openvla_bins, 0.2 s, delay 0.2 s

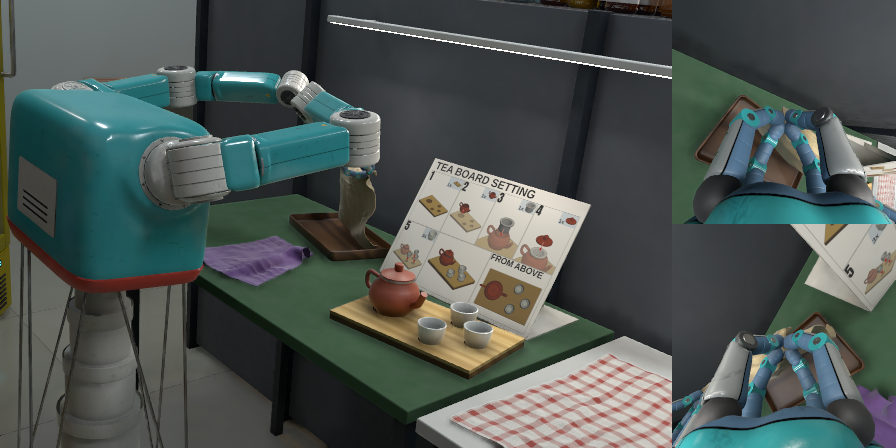R 72 -124 1821, 59 66 47, -73 69 -5, 6, tips 0 -9 120, 8 0 120, 0 10 120, -8 0 119. L 21 -183 2001, 59 66 47, 73 -69 6, 4, tips 0 10 121, 8 0 120, 0 -7 120, -8 0 119. Base. Camera 628, 9 -95 -30

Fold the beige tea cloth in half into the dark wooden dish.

112 142 126 122 122 144 1 128 128 128 128 128 128 128 128 128 128 128 128 111 142 127 122 123 141 0 128 128 128 128 128 128 128 128 128 128 128 128 128 128 128
